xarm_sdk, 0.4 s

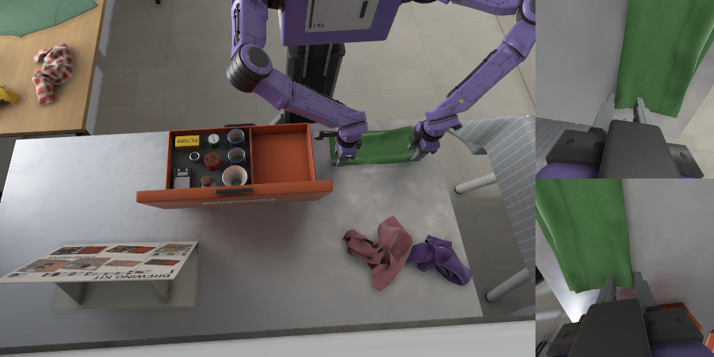R 428 10 34, 0 0 -100, 100 1 0, 35. L 426 262 35, 0 -1 -100, -100 -1 0, 36. Base. Camera 958 -258 1111, -40 2 -92, 7 100 -1
right.set_servo_cartesian([427.5, 10.4, 34.1, 179.9, -0.2, 90.8])
right.set_gripper_position(314)
left.set_servo_cartesian([425.8, 261.9, 34.8, -179.8, -0.5, -89.6])
left.set_gripper_position(322)
base.move(0.0, 0.0, 0.0)

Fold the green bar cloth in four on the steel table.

right.set_servo_cartesian([437.2, 9.6, 21.4, 179.8, -0.2, 90.7])
left.set_servo_cartesian([434.8, 262.2, 21.8, -179.4, -0.3, -89.3])
